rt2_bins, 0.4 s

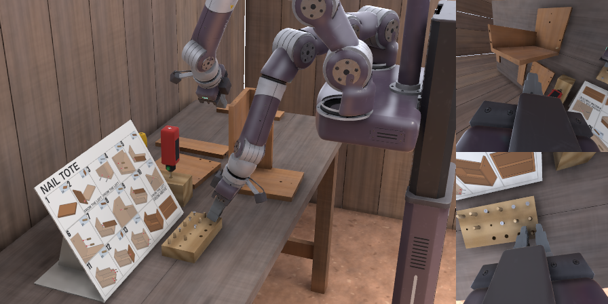R 377 222 809, 42 0 -91, -1 -100 0, 18. L 411 93 1074, 1 -65 -76, 2 76 -65, 0. Base. Camera -181 1560 1663, 33 -85 -42, -93 -36 0

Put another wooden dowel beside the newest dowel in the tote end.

0 128 128 132 128 128 128 255 128 128 128 128 128 128 255 128 128 128
